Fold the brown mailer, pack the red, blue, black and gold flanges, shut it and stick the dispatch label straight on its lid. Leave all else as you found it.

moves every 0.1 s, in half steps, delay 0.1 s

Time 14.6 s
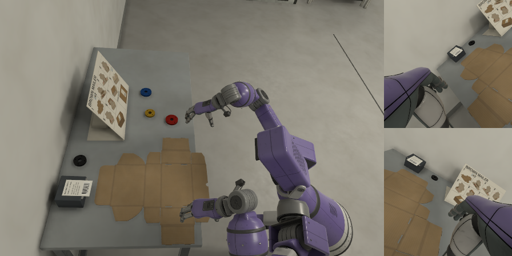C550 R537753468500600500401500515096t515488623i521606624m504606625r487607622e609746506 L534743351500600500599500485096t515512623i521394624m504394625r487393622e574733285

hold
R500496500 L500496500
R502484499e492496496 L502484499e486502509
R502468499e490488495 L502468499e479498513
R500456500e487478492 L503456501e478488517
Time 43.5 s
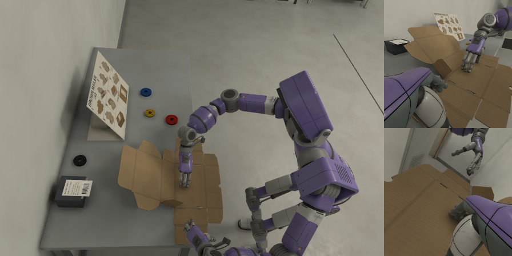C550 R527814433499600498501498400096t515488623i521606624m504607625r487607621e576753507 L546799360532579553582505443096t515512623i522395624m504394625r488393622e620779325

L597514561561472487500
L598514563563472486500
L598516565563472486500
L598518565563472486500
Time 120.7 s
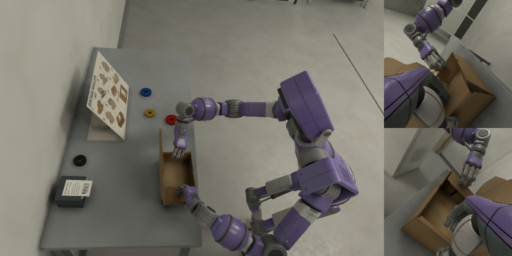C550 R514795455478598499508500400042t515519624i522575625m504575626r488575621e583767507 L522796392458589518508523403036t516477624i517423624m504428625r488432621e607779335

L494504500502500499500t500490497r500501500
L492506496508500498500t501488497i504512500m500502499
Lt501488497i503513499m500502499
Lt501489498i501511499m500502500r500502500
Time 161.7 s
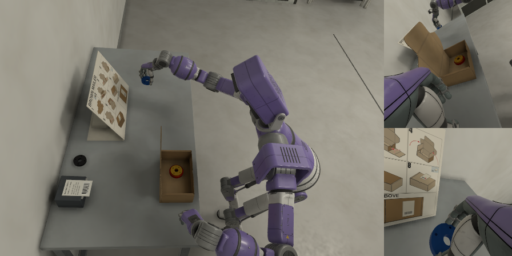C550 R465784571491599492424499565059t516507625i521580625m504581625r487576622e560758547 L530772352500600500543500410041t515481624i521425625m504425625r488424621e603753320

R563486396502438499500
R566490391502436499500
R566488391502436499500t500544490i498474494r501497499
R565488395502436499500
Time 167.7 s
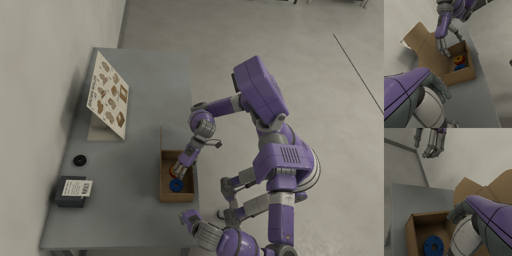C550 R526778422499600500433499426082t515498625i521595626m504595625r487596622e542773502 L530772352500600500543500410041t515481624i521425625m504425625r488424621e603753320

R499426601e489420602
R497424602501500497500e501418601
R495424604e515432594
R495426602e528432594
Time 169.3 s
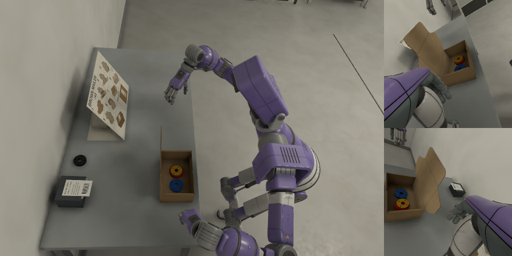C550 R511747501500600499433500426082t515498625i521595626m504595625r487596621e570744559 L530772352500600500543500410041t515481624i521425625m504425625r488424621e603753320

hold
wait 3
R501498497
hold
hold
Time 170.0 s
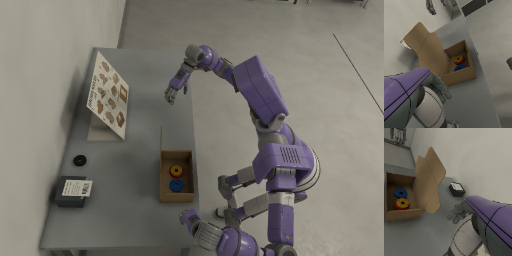C550 R511747501500600500432500426082t515498625i521595626m504595625r487596621e569743559 L530772352500600500543500410041t515481624i521425625m504425625r488424621e603753320

hold
B503499502
B511494509
B523487518
B536481527
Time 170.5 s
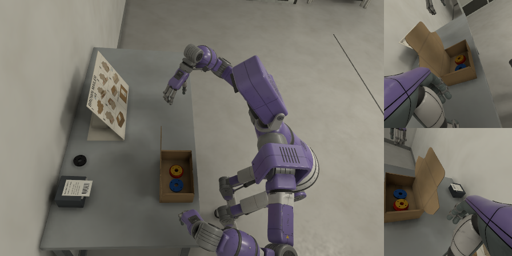C550 R509746500500600500433500426082t515498625i521595626m504595625r487596621e566743559 L530772351500600500543500410041t515481624i521425625m504425625r488424621e603753321

B546476535
B552473540
B556472543
B556472542
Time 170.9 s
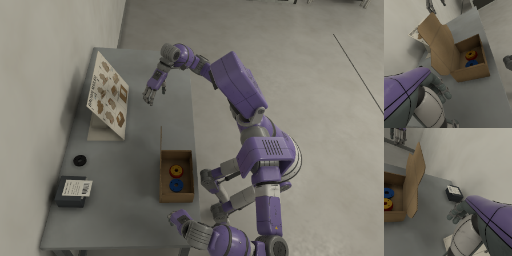C550 R481747497500600500442500419082t515498625i521595626m504595625r487596621e537743561 L518772351500600500553500415041t515481624i521425625m504425625r488424621e596753327

B552474539
B545477534
B536481528
B524487519
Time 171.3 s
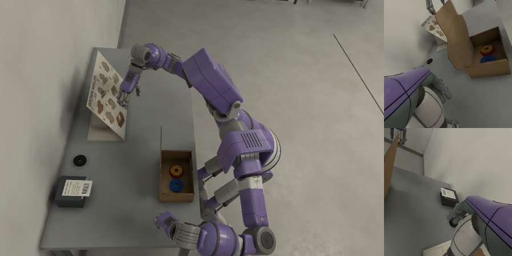C550 R454747490500600500451500413082t515498625i521595626m504595625r487596621e501743559 L507772349500600500562500422041t515481624i521425625m504425625r488424621e587753334

B511494509
hold
hold
hold
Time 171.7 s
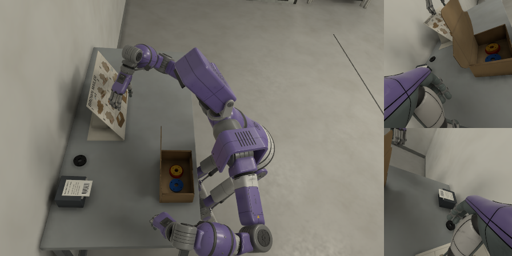C550 R449747488500600500454500411082t515498625i521595626m504595625r487596621e490743558 L505772348500600500564500423041t515481624i521425625m504425625r488424621e584753336

hold
hold
hold
hold
R485522473500510500500
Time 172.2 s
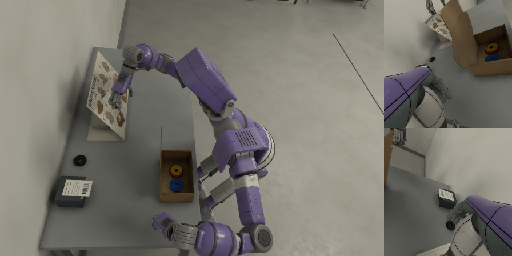C550 R449747488500600500454500411082t515498625i521595626m504595625r487596621e491743558 L505772348500600500564500423041t515481624i521425625m504425625r488424621e584753336

R470544446500520500500
R461560424500526500500
R457566417501530502500
R454570414501532502500
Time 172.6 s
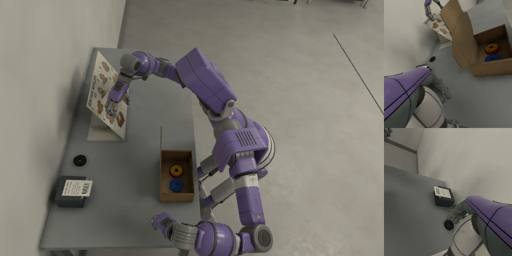C550 R443754478501600500443500418082t515498625i521595626m504595625r487596621e486748552 L505772348500600500564500423041t515481624i521425625m504425625r488424621e584753336

R450570415501534502500
R442572424501538502500
R433572433499544503500
R421572450499554503500
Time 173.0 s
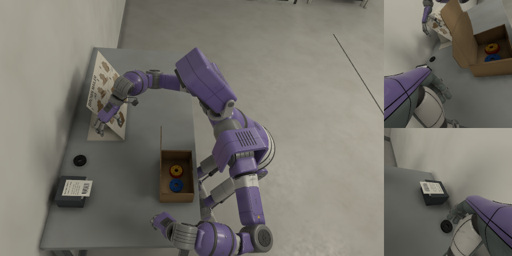C550 R433769461501600501424501435082t515498625i521595626m504595625r487596621e478756537 L505772348500600500564500423041t515481624i521425625m504425625r488424621e584753336

R410572461501562502500
R403570472501566502500
R404568474501564502500
R407566477501562504500
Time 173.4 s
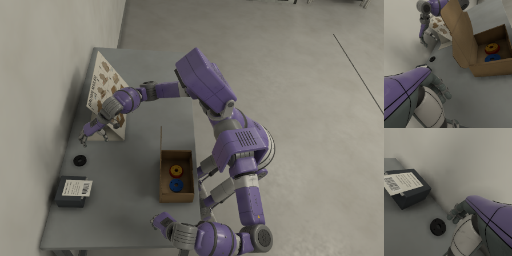C550 R415784452501600500404501471082t515498625i521595626m504595625r487596621e474762520 L505772348500600500564500423041t515481624i521425625m504425625r488424621e584753336

R417558478501556504500
R431550482501548504500
R450536487501534504500
R471520495501520504500
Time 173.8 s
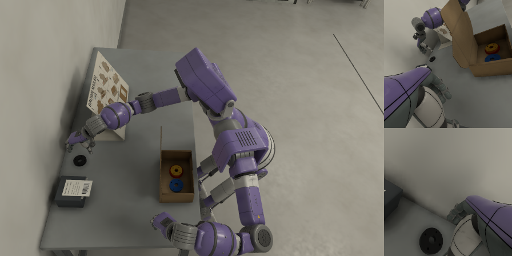C550 R399795447501600500400501508082t515498625i521595626m504595625r487596621e472761500 L505772348500600500564500423041t515481624i521425625m504425625r488424621e584753336

hold
hold
hold
R500526500t500502500i500498500m500498500r500498500
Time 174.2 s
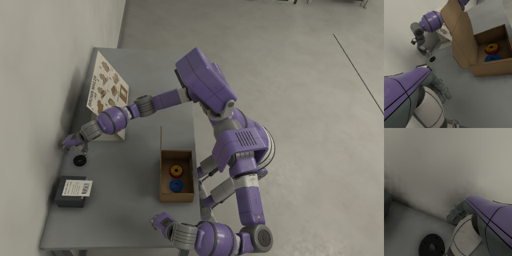C550 R394799446500600501402500520082t515498625i521595626m504595625r487596621e471760495 L505772348500600500564500423041t515481624i521425625m504425625r488424621e584753336

R499550498t500504500
R501558497t500514501i500493501m500495500e508516498
R502550499t500502500i500499500m500499500
R501540502t500497499
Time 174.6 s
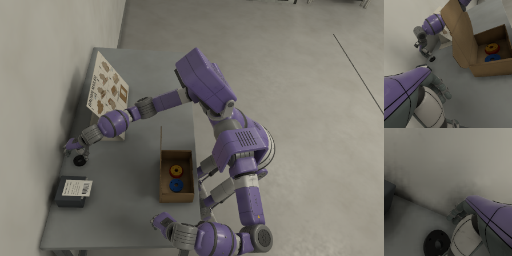C550 R394807446500600501402500520074t515504625i521593626m504593625r487594621e473763494 L505772348500600500564500423041t515481624i521425625m504425625r488424621e584753336

R500532500498500501500t500497499i500501499m500497500r500497500
R500518500t500506499i500494499m500491500r500491500
Rt500512500i500489500m500488500r500488500
Rt500512500i500488500m500488500r500488500
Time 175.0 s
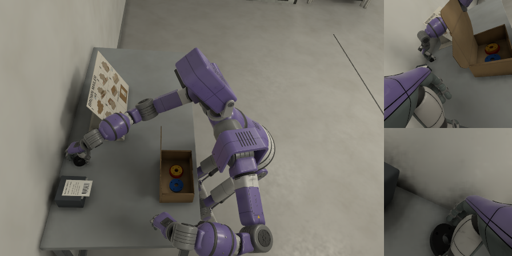C550 R394814446500600500402500520070t515505624i521590625m504589625r487590621e474765493 L505772348500600500564500423041t515481624i521425625m504425625r488424621e584753336

R500500500t500501500i500496500m500497500r500494500
Rt501515498i500494499m500497499
Rt502533493i499485498m500492498
Rt503544487i499478496m501488497
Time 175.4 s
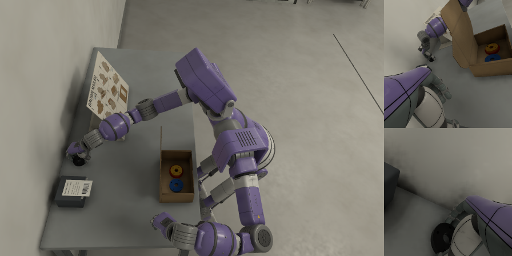C550 R394814446500600500402500520056t515511624i521582625m504582625r487580622e474765493 L505772348500600500564500423041t515481624i521425625m504425625r488424621e584753336

R500494500t503541488i499477496m501486497
R500460500t503543487i499473495m501482497r500496500
R500420500
R502390499m501482496
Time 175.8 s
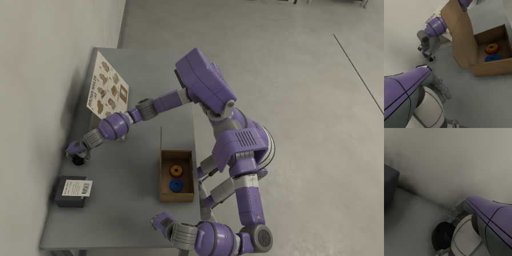C550 R394811446500600500402500520053t515514624i521582625m504583625r487579622e473764494 L505772348500600500564500423041t515481624i521425625m504425625r488424621e584753336

R509378501500498500500
R537386509501488497500i499474495r501494499e486468542
R567406519501474497500t503542487i499475495
R595430527499464498500
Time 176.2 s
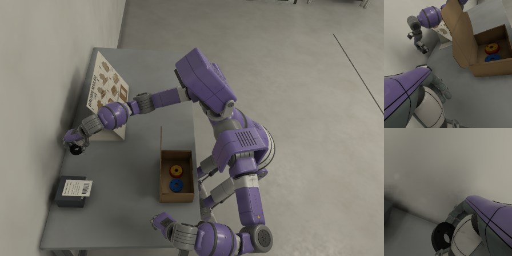C550 R397787447499600500401499517053t515514624i521581625m504583625r487576622e470757499 L505772348500600500564500423041t515481624i521425625m504425625r488424621e584753336

R612452534499456498500t503541487i499476495m500484496
R617464538501454497500
R616462543501452497500t503540488i499476496e525504593
R604452555501446497500t502540488e527488598
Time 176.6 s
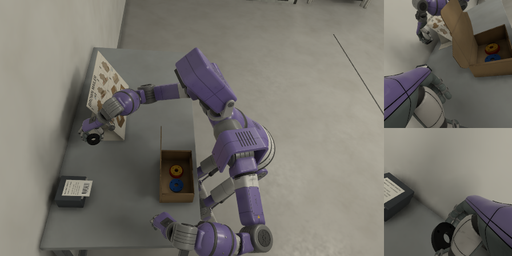C550 R419775453499600500401499487053t516514624i521581625m503582625r488575621e473761518 L505772348500600500564500423041t515481624i521425625m504425625r488424621e584753336

R585442569501438497500
R568434581501432496500
R558428589501432496500
R549428589501434497500
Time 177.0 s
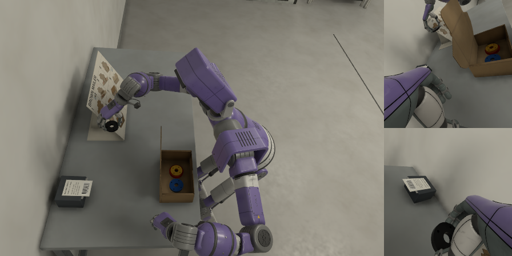C550 R437763467499600500415499447053t516514624i521581625m503582625r488575621e480756539 L505772348500600500564500423041t515481624i521425625m504425625r488424621e584753336

R545432582499440498500
R536444568499450498500
R527458552499462498500
R514476529499478498500t500540489i500477496m502485497r500497500
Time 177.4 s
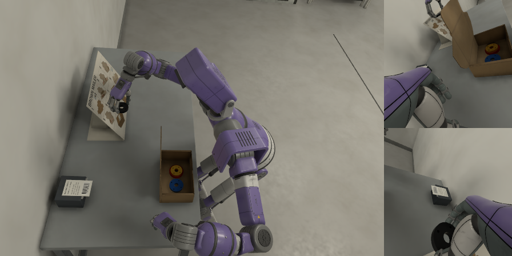C550 R447750484499600500445499416053t516514624i521581625m503582625r488575621e488748554 L505772348500600500564500423041t515481624i521425625m504425625r488424621e584753336

hold
hold
hold
Rt503538489i498478496r500498500 B499501500
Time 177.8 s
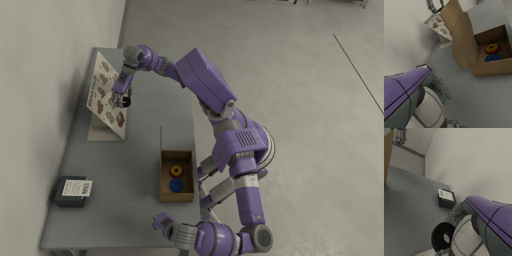C550 R449747488499600500453499411053t514514624i522581626m505583626r487575622e489747556 L505772348500600500564500423041t515481624i521425625m504425625r488424621e584753336

B494503497
B486508492
B476515487
R506496500500500500500 B466521482
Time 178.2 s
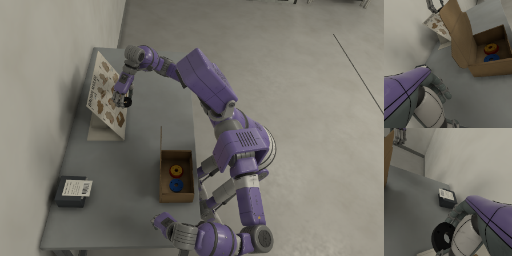C550 R451747489500600500452500412053t514513624i522581625m505583626r487575622e493747556 L506772349500600500563500423041t515481624i521425625m504425625r488424621e586753336

B457527477
R504498499 B450531473
Rt504539489 B447533472
B445535470
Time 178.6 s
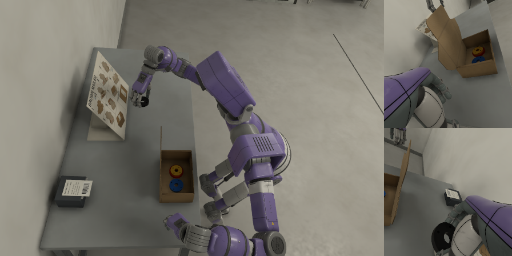C550 R473747491500600500447500415053t514513624i522581625m505583626r487575622e519747556 L519772348500600500558500419041t515481624i521425625m504425625r488424621e597753330

B444536469
B445535470
B448533472
B454529475
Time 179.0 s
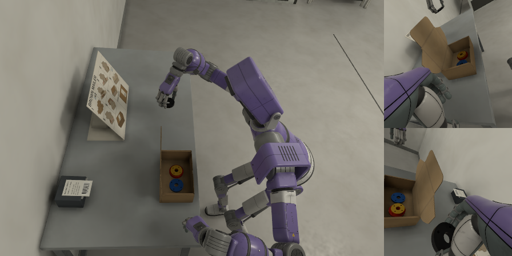C550 R504747492500600500439500420053t515514624i522581625m505583625r487575622e555747553 L536772345500600500551500414041t515481624i521425625m504425625r488424621e612753320

B459525477
B468519483
B476514487
B487508493
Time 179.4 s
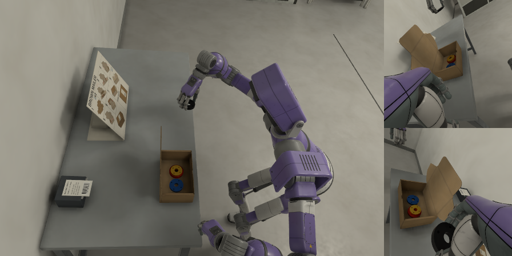C550 R526746491499600500434500425053t515514624i522581625m505583625r487575622e581747548 L549772342500600500545500411041t515481624i521425625m504425625r488424621e623753313

hold
hold
Rt505539489r501499500
hold
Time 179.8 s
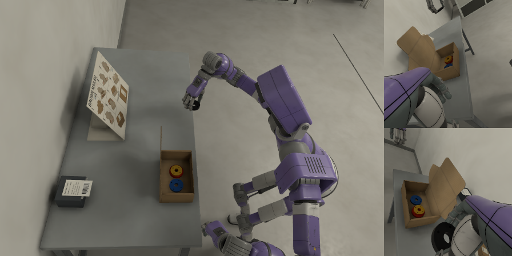C550 R530747491500600500433500425053t515514624i522581625m505583625r487575622e586747547 L551772342500600500544500410041t515481624i521425625m504425625r488424621e625753311

hold
hold
hold
R502512468
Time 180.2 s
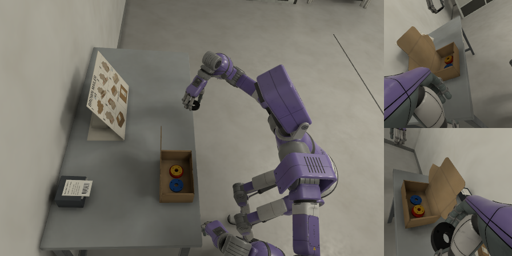C550 R530747491500600500433500425053t517513624i522581625m505582626r487575622e586747547 L551772342500600500544500410041t515481624i521425625m504425625r488424621e625753311

R503526432
R503538405
R505542396
R505544389t501539489m500485497
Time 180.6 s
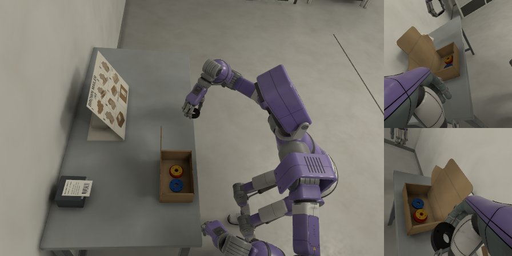C550 R531752479500600500433500425053t517513624i522581625m505582626r487575622e580750543 L551772342500600500544500410041t515481624i521425625m504425625r488424621e625753311

R506544387
R506542387
R505542391
R503544392
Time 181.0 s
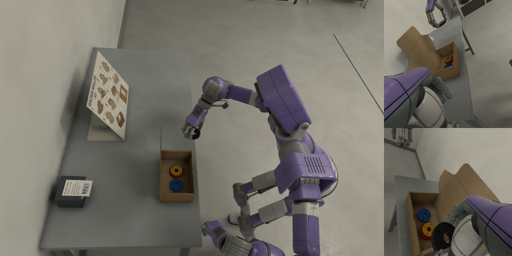C550 R532760458500600500433500425053t516513624i522581625m504582626r487575622e569757529 L551772342500600500544500410041t515481624i521425625m504425625r488424621e625753311

R500546393
R484550398500496500500
R466556406500492500500
R449556424498488501500
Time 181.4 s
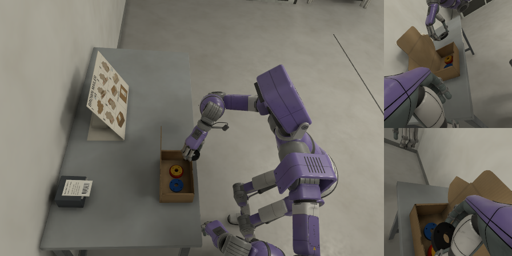C550 R531771432500600501434501425053t516513624i522581625m504582626r487575622e561763512 L551772342500600500544500410041t515481624i521425625m504425625r488424621e625753311

R439554442498486501500
R441546460499486503500
R454534473499490503500
R472518486
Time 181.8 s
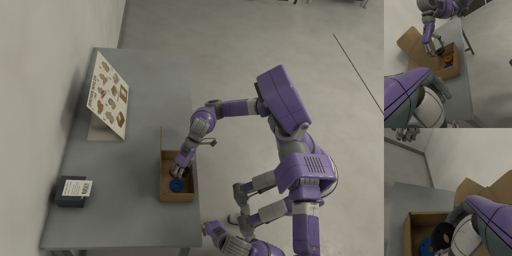C550 R520782419501600501441501419053t516513624i522581625m504582626r487575622e558766501 L551772342500600500544500410041t515481624i521425625m504425625r488424621e625753311

hold
hold
hold
hold
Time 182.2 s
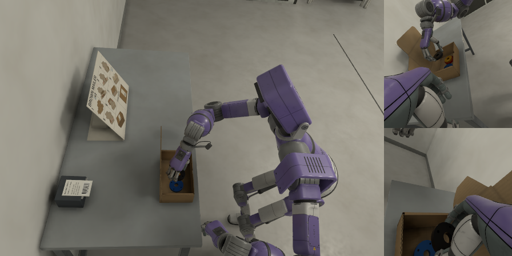C550 R517784417500600500443500418053t516513624i522581625m504582626r487575622e558766499 L551772342500600500544500410041t515481624i521425625m504425625r488424621e625753311

hold
R498500501
hold
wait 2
R498532501 L469504508517482493500t500506500i500494500m500494500r500494500
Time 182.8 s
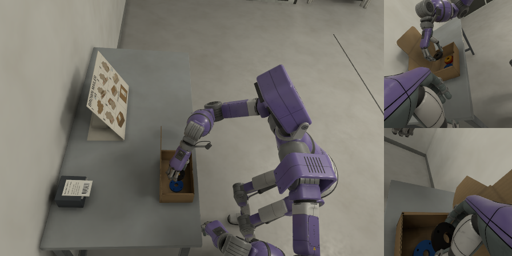C550 R516784417500600500443500418053t516513624i522581625m504582626r487575622e558766499 L551772342500600500544500410041t515481624i521425625m504425625r488424621e625753311

R498564501 L438510516535466485500t500509500i500491500m500491500r500492500
R498584501 L419512517543458482500
R498582501 L418512520543456482500
R503574501 L419514522545454482500
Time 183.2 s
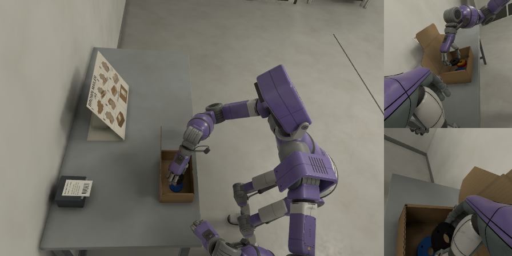C550 R516795417500600500443500418053t516513624i522581625m504582626r487575622e561771500 L541773345507598520561512421056t514489624i521417625m504418625r488417621e618755313

R501558502 L421514521545454482500
R500544500 L420516519545454482500
R500532500t501529494i499483498m500488498 L423516520543454482500
R500518500t500510499i500494499m500496499 L423516522545452482500
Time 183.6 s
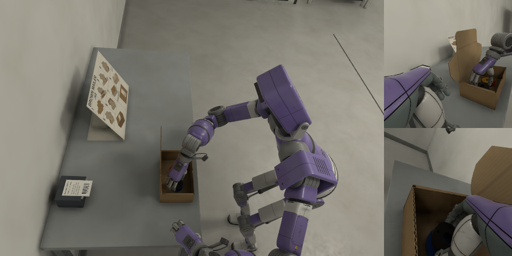C550 R516808417500600500443500418053t516513624i522581625m504582626r487575622e565777500 L524776351508585552584522451059t514490624i521416625m504416625r488416621e609763318

Rt500499500i500501500m500501500r500501500 L425516522545454482500
Rt500499500i500501500r500502500 L423516522545454482500
Rt500499500i500502500m500502500r500503500 L423518522545454482500
Rt500499500i500502500m500502500r500503500 L428516523543454482500
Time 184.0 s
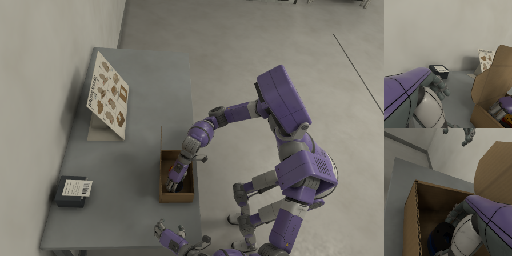C550 R516810417500600500443500418058t516511624i522583625m504584626r487576622e566777500 L508778356497563578598519489059t514490624i521416625m504416625r488416621e603771325

Rt500495500i500505500m500505500r500506500 L433516526541454483500
Rm500503500r500507500 L430514531535462485500
R500494500t499498500i499501500m500501500 L427510540526472490500
R500464500t499502500i499498500m500497500 L432506557515484495500
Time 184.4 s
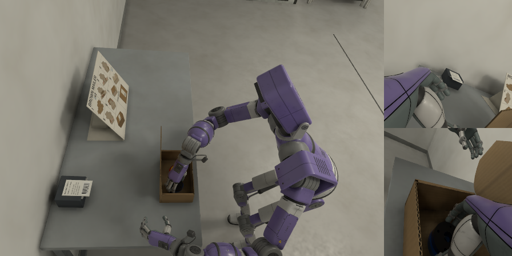C550 R516811417500600500443500418066t516507625i522587626m504588626r487582622e566778500 L492780362478540589597504523059t514490624i521416625m504416625r488416621e599777332

R500428500i499497500 L448502573
R503402501m500497500 L472500570
R510386505t500502500i500498500m500497500r500497500e465450503 L490500562500498500500
R529392518499504498500t500507500i500493500m500495500r500495500e475454514 L500500534
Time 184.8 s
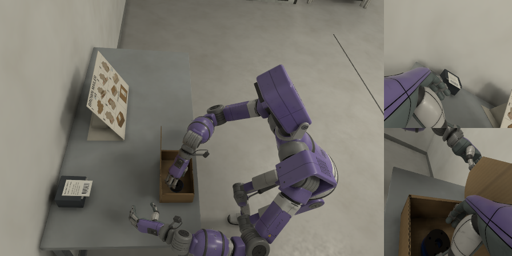C550 R516800417500600500443500418062t515508625i521585625m504585626r487585622e562773500 L481781374473534590596500529059t514490624i521416625m504416625r488416621e591779340

R548404533499512498500t500497500i500503500m500504500r500504500
R559426553499520498500t500491500i500509500m500509500r500510500
R556454570499526498500
R531482578492540494500
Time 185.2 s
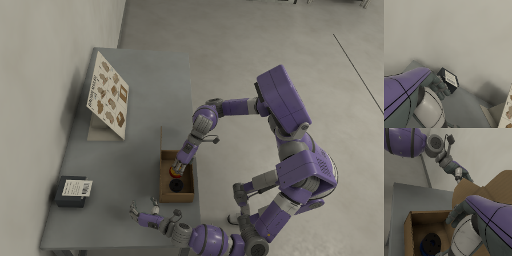C550 R525777424500600499437499423065t515507625i521587626m504587626r487587622e560766506 L480781380472534590595500530059t514490624i521416625m504416625r488416621e591780341

R498508574484554490500
R476524575482562489500
R466532578482562491500
R460536580483560493500
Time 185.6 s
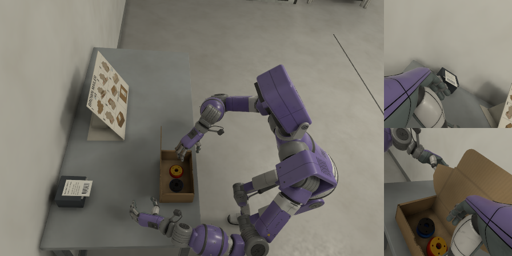C550 R527777440503599489413497451075t515502625i521592626m504591626r487592622e568769518 L480781380472534590595500530059t514490624i521416625m504416625r488416621e591780341

R462534577483558493500
R467530567485552492500
R476524550488540495500
R486514528493524498500 L500500500
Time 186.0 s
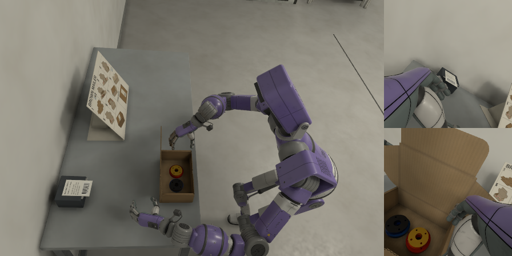C550 R519784455501597475400499491075t515502625i521592626m504591626r487592622e578773526 L480781380472534590595500530059t514490624i521416625m504416625r488416621e591780341

R494506513
hold
hold
hold
hold
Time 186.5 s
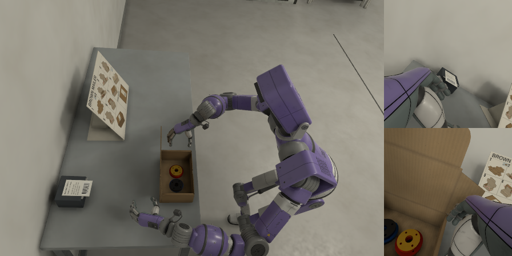C550 R517786459499596472400500502075t515502625i521592626m504591626r487592622e580774528 L480781380472534590595500530059t514490624i521416625m504416625r488416621e591780341

R501500497
hold
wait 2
R499520498
R501540496
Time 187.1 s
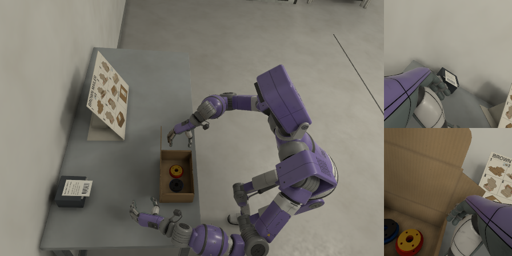C550 R517786459499596472400500502075t515502625i521592626m504591626r487592622e580774528 L480781380472534590595500530059t514490624i521416625m504416625r488416621e591780341

R501544496
R501534497 L503500501
R502524499503500497500e503500503 L514500504
R503518501505500494500 L527500506
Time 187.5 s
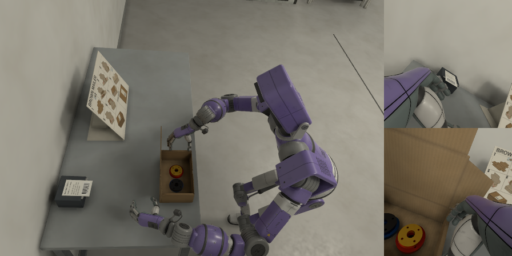C550 R517793458499596472400500502075t515502625i521592626m504591626r487592622e583777527 L481781380472534590595500530059t514490624i521416625m504416625r488416621e591780341

R506522500504500492500 L539502504500504500500
R508526499504500492500 L545504504500510500500
R508528499506500492500t498500500 L547508508500512500500
R506530500 L544510513500514500500t501500501
